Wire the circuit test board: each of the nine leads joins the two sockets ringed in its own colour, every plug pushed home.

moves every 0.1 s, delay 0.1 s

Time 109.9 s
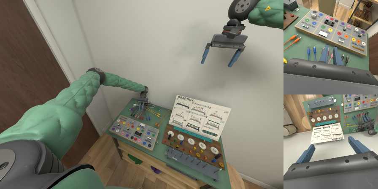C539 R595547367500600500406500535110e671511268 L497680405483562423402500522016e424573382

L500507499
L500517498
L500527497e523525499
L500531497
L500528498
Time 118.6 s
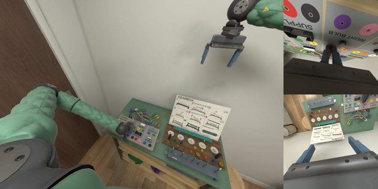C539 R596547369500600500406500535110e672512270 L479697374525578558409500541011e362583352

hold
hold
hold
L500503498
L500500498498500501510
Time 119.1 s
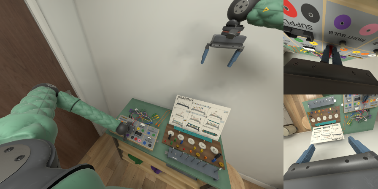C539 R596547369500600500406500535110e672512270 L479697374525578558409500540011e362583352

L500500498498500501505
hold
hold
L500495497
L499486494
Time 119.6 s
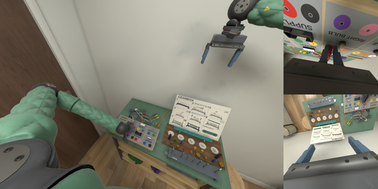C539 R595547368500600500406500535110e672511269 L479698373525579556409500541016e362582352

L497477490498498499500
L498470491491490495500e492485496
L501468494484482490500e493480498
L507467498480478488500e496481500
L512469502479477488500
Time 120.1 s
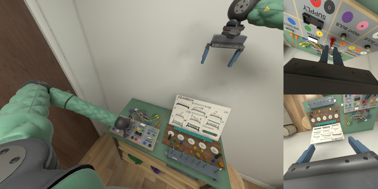C539 R596547368500600500406500535110e672512269 L478684370524585547403515521016e356576349

L518474506479478489500
L523478510479478488500
L527484512480477488500
L529488513480477488500e519499516
L530493513479478488500e521501517
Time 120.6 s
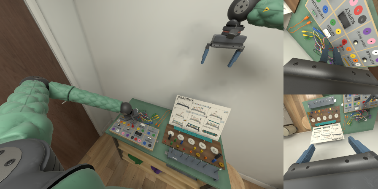C539 R596547368500600500406500535110e672512269 L490673375529593523411535470016e357571351

L530497513479478488500e520506515
L529503512480478488500e521511514
L528507512480478488500
L526513512480477488500
L522517510480478488500
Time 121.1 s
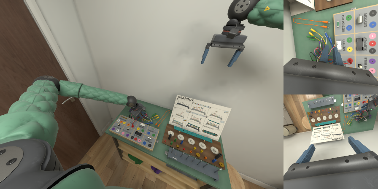C539 R595547368500600500406500535110e672511269 L506675384547589501446529421016e367576358

L517523507480478488500
L512526506480477488500
L507529503481479489500e508527498
L504531502483481490500e507528496
L502531500490488494500e509527497
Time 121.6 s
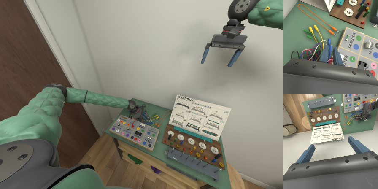C539 R595547368500600500406500535110e672511268 L512689387564576493483505402016e370586357

L501528498e511522500
L501516498e510514502
L501504498501500500500e506507502
Le505504502
hold
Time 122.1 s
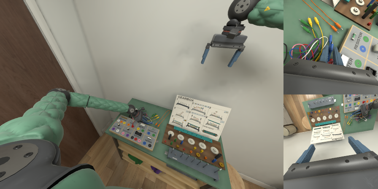C539 R595547368500600500406500535110e672511268 L513699387568573493491500400016e371594355

hold
hold
hold
L509490500500498498500
L518484500500496497500
L521495500500496497500
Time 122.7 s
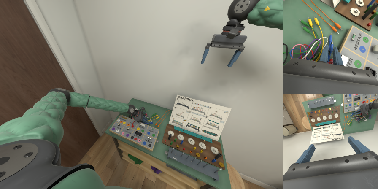C539 R595547368500600500406500535110e672511268 L514697388569572494492500400016e372594356

L519509499500496497500
L512509499
hold
hold
hold
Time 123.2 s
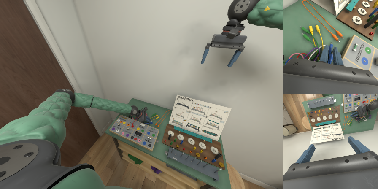C539 R595547368500600500406500535110e672511268 L521699388572570498497500400016e376597358

hold
L501498498
hold
hold
L504502497
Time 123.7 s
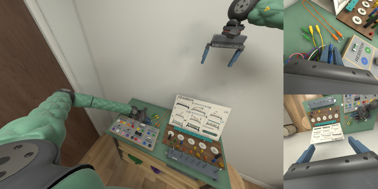C539 R595547368500600500406500535110e672511269 L521699388572570498497500400016e376597358

L508506497
L509509496500499500500e516509506
L508510497e515508506
L506509498
L502507498
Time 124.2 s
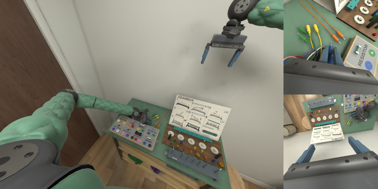C539 R595547368500600500406500535110e672511268 L525703388572569498498500400016e380598359

hold
L500501497
L500501497500500500484
hold
hold
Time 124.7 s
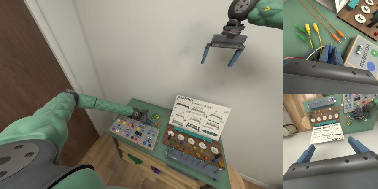C539 R595547368500600500406500535110e672511269 L525704388572569499498500400011e381600360

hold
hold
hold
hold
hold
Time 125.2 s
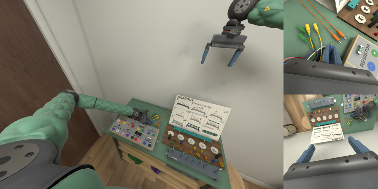C539 R595547368500600500406500535110e672511269 L525704388572569499498500400011e381600359

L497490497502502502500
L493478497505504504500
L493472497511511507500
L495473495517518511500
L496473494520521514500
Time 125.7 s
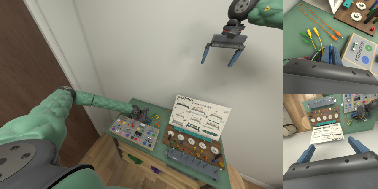C539 R595547368500600500406500535110e672511268 L522696387567575499485512402012e378594360

L496474494521521514500e511476513
L497475492521520513500e513477513
L497475490522521514500
L497477487521521514500
L497478484521521514500
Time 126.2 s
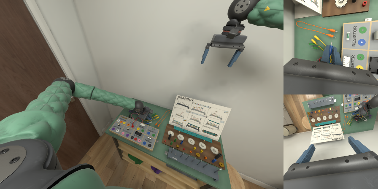C539 R595547368500600500406500535110e672511268 L520683384546588510443538427011e380581365

L497481480521521514500e516486511
L497485477521521514500e519487512
L497489475522521514500e520490512
L497493474522521514500e522494512
L497496473522521514500
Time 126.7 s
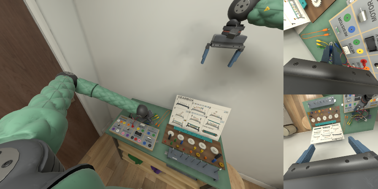C539 R595547368500600500406500535110e672512269 L518675373531590531412540473011e386574370

L496501473521521514500
L496506473521521513500e529504511
L497510476521521513500e530509510
L497515482522520514500e522525504
L497521487520519513500e512536497
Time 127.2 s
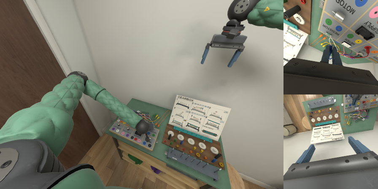C539 R595547368500600500406500535110e672511269 L516678360526580555404516523011e399575375

L498524492513513508500e503537492
L498525496507506504500e502528494
L498518498e504514498
L499511499e504506500
L501505500e503503500
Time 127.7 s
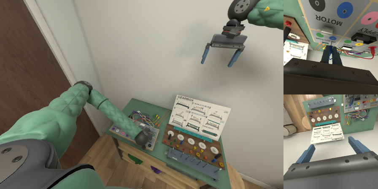C539 R595547368500600500406500535110e672511269 L516690357527572564408500540011e402591372

L501503499e503501501
hold
hold
hold
L499499499
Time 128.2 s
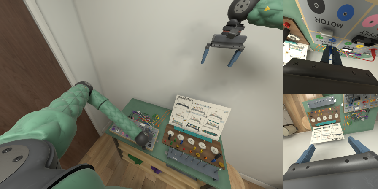C539 R595547368500600500406500535110e671512269 L516691357527572563408500540011e402592372

hold
L498500499
hold
hold
hold
L500499503
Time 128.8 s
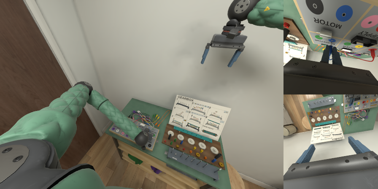C539 R595547368500600500406500535110e672511269 L515692357527572563408500540011e402592372

L500499506
L500498504
hold
hold
hold
hold
